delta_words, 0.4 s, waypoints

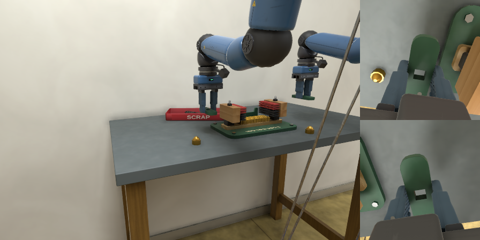R 525 148 949, 1 100 0, 95 -1 33, 33. L 98 164 805, 0 100 0, 95 0 32, 33. Base. Camera 1083, -1 25 97, 100 3 0

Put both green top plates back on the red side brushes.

R left 89 up 31 near 30 tipaway 0 close 11 L right 54 up 47 away 19 tipaway 0 close 11 B500500500
